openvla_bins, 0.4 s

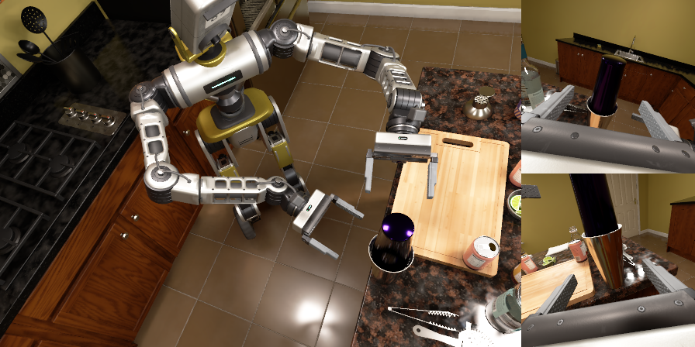R 208 149 849, 81 50 -31, -58 75 -32, 110. L 287 33 728, -19 93 -31, -95 -9 30, 110. Camera 952, -21 -52 -83

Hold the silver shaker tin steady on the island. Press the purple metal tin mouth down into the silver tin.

122 124 131 128 128 128 255 130 117 133 128 128 128 255
